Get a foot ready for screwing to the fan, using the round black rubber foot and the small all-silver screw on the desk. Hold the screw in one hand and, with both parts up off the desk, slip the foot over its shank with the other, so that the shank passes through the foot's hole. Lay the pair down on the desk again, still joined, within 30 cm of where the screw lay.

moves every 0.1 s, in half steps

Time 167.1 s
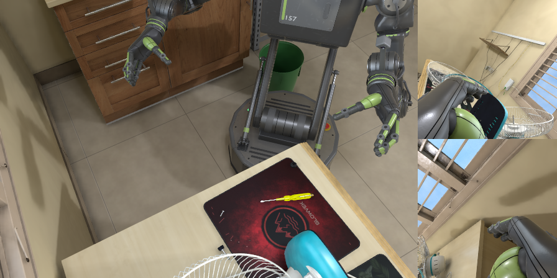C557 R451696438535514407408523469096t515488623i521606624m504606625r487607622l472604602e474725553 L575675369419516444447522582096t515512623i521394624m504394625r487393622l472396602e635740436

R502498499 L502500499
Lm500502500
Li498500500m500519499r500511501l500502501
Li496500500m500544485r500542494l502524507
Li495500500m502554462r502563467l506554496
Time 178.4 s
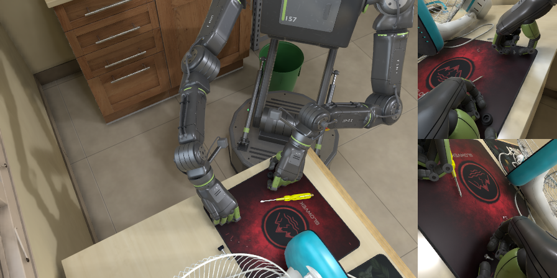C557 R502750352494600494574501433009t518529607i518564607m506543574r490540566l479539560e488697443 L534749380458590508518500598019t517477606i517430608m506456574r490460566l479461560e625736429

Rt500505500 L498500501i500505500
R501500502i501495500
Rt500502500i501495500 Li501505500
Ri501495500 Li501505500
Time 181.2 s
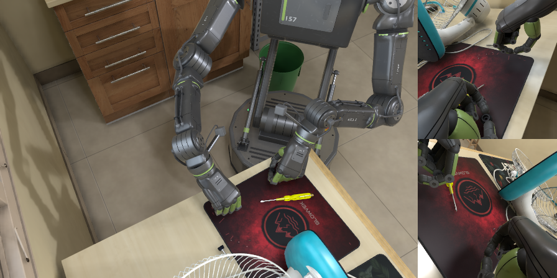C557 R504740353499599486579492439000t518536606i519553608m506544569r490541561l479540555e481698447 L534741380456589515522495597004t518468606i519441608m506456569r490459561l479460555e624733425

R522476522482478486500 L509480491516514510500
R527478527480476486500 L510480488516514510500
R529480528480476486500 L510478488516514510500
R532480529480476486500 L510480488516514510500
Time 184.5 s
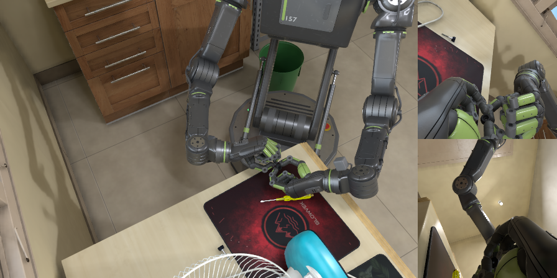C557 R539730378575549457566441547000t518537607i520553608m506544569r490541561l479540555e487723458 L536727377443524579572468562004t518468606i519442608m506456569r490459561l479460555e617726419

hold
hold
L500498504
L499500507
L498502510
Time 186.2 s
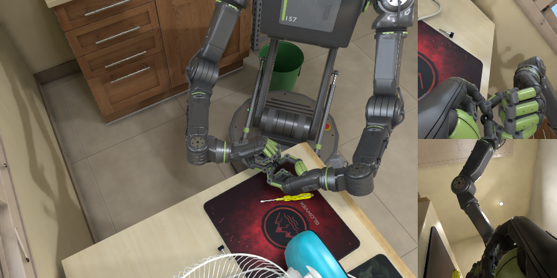C557 R539730379575549457566441547000t518537607i519553608m506544569r490541561l479540555e487723458 L535729379443524579572468562004t518468606i519441608m506456569r490459561l479460555e620727420

Li500501500
Lt500501500i500499500
Lt500504501i500497500
Lt500506501i500495499
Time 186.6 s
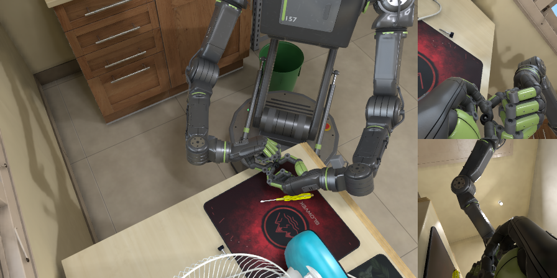C557 R539730378576549457565441547000t518537607i519553608m506544569r490541561l479540555e487723458 L535729379443524579572468562008t518470606i519439608m506456569r490459561l479460555e620727420

Lt499507501i499492500m500500503r500500502l500500502
Lt499506500m500500504
Lt499505500m500500504r500500502
R498498501 L501496502t499503500i499499500r500500502l500500502
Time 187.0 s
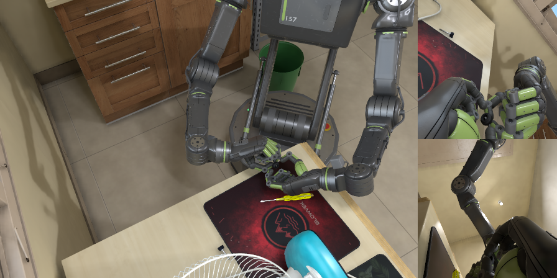C557 R539730379576549457566441547000t518537607i519553608m506544569r490541561l479540555e487723458 L535729379443524579572468562018t517477606i518432608m506457573r490459563l478460557e620727420

R496500500498502501500 L503492496m500500502r500500502
R491502500498504505500 L507486492t500499500r500500502
R484502495499508512500 L511482490t500497500l500501501
R479500488499514516500 L513480489
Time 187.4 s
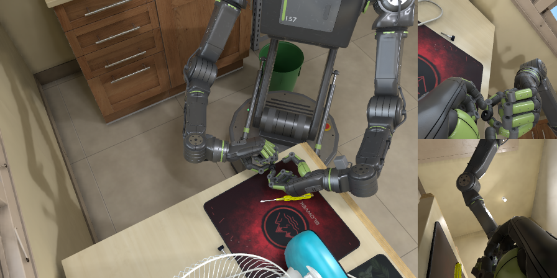C557 R536731377570553452571445544000t518537607i519553608m506544569r490541561l479540555e486723459 L537727377443524579572468562017t517476606i517432608m506457574r490459566l478461559e620726418

R466500477498518519500 L516478488
R456504466499520521500 L521476488l501500500
R447506457498522523500 L526470489
R446508453499522525500 L529468490
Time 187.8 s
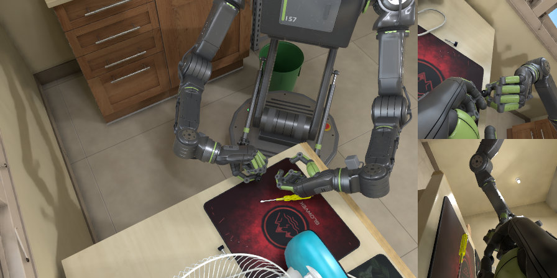C557 R526733368552563442585459532000t518537607i519553608m506544569r490541561l479540555e482719459 L542721374443524579572468562016t517475606i517432608m506457574r490459566l479461559e622723416

R446510453499522525500 L530466494
R447516455499522525500e488468484 L533464495
R451524459499522525500 L537460498
R458532465498520523500 L539460498
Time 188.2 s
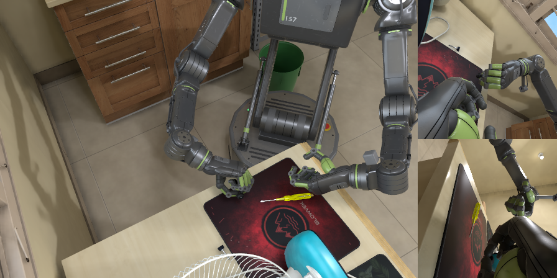C557 R513738358530570435595476517000t518537607i519553608m506544569r490541561l479540555e479713456 L549714373443524579572468562016t517475606i517432608m506457574r490459566l479461559e626721414

R472536476498516519500 L536462500
R484534486498514514500 L533466499
R490532494498508510500 L525474501
R496526500 L519480502
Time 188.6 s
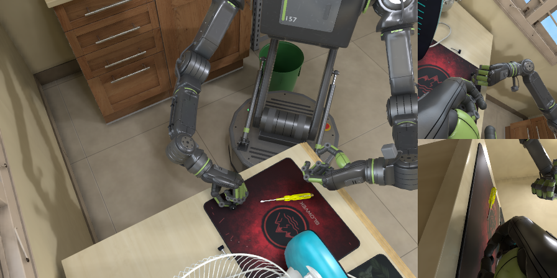C557 R510746354518572433598485510000t518537607i519553608m506544569r490541561l479540555e480713455 L556708372443524579572468562016t517475606i517432608m506457574r490459566l479461559e630719413

R499514503500500500500 L511488504
hold
hold
hold
R501498502
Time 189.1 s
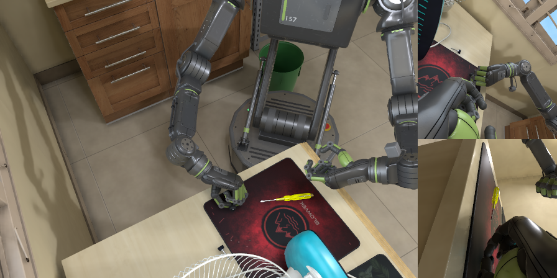C557 R509748354518572433598485510000t518537607i519553608m506544569r490541561l479540555e481714455 L557707372443524579572468562016t517475606i517432608m506457574r490459566l479461559e631718413

R501502502
R501502502
R501504502
R501504502
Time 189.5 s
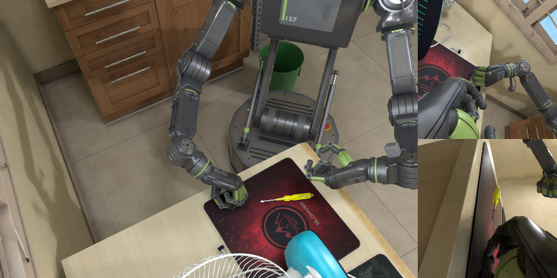C557 R510748354518572433598485510000t518537606i519553608m506544569r490541561l479540555e481714455 L557707373443524579572468562016t517475606i517432608m506457574r490459566l479461559e631718413

R501496502
R501496502
hold
hold
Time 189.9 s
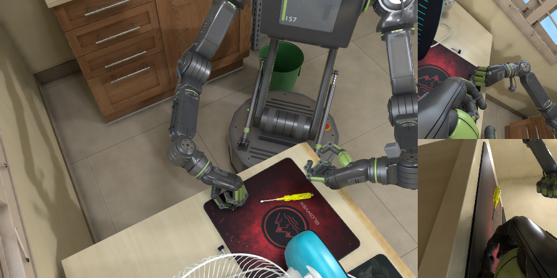C557 R510748354518572433598485510000t518537606i519553608m506544569r490541561l479540555e481714455 L557707372443524579572468562016t517475606i517432608m506457574r490459566l479461559e631718413

hold
hold
Ri500499499
Rt500501500i500499500
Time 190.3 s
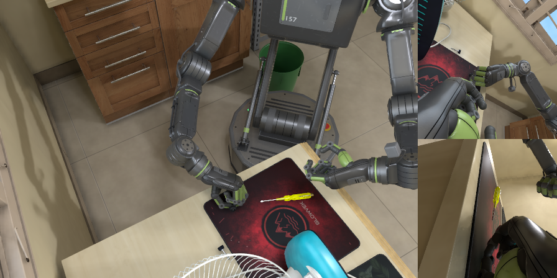C557 R510748354518572433598485510000t518537606i519553608m506544569r490541561l479540555e481714455 L557707372443524579572468562016t517475606i517432608m506457574r490459566l479461559e631718413

Rt500499500i500501500
Rt500496500i500504500
Rt500494500i499507500
Rt499489501i498512500m500500502r500500502l500500502
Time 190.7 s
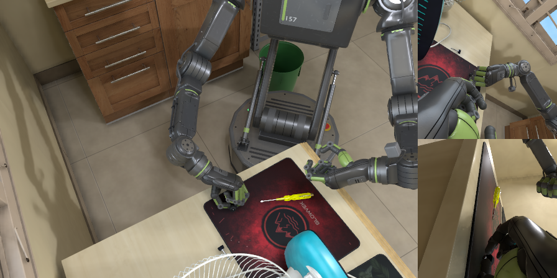C557 R510748354518572433598485510004t518532606i519558608m506544569r490541561l478540556e481714455 L557707372443524579572468562016t517475606i517432608m506457574r490459566l479461559e631718413

Rt499489501m500499504
Rt499491501m500500502r500500502
Rt500494500m500500503r500500502l500500502
Rr500500502
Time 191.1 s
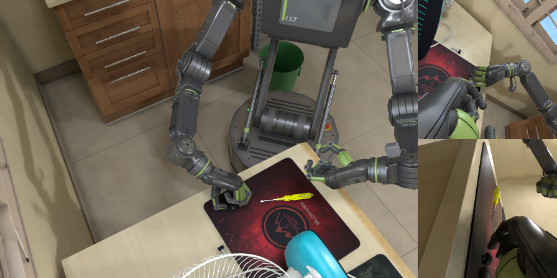C557 R510748354518572433598485510017t516522606i517566608m506544573r490541564l478539558e481714455 L557707372443524579572468562016t517475606i517432608m506457574r490459566l479461559e631718413

R499498503t501498500m500500502
R497488508t501500500m500500501r500499501l501500501
R495478516r500499501
R488464526t500505500
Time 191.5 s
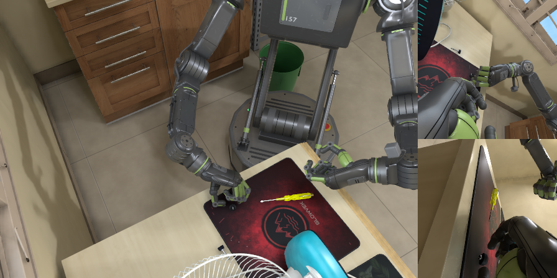C557 R509745356518572433598485510018t517522606i517566608m506544574r490540566l479539559e479714457 L557707372443524579572468562016t517475606i517432608m506457574r490459566l479461559e631718413

R480450537t500505500
R468438549
R462432554
R468440547
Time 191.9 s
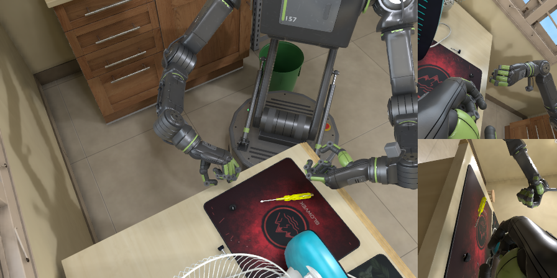C557 R501732366518572433598485510013t517527606i517566608m506544574r490540566l479539560e469714465 L557707373443524579572468562016t517475606i517432608m506457574r490459566l479461559e631718413

R477458536
R489478519
hold
R500498500
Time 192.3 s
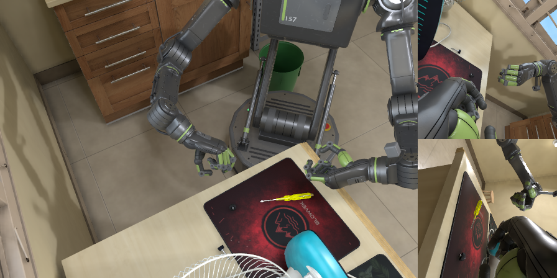C557 R499728370518572433598485510013t517527606i517566608m506544574r490540566l479539560e466713468 L557707372443524579572468562016t517475606i517432608m506457574r490459566l479461559e631718413

hold
hold
hold
hold
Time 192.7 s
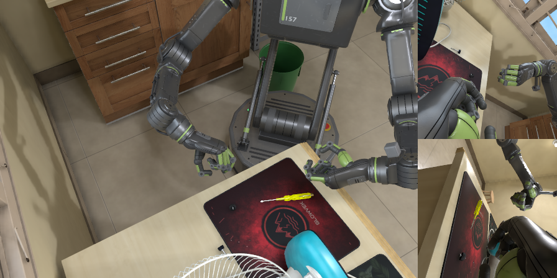C557 R499728370518572433598485510013t517527606i517566608m506544574r490540566l479539560e466713468 L557707372443524579572468562016t517475606i517432608m506457574r490459566l479461559e631718413

hold
hold
hold
hold
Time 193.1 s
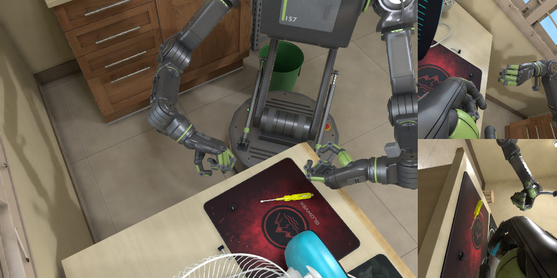C557 R499728370518572433598485510013t517527606i517566608m506544574r490540566l479539560e466713468 L557707372443524579572468562016t517475606i517432608m506457574r490459566l479461559e631718413

done
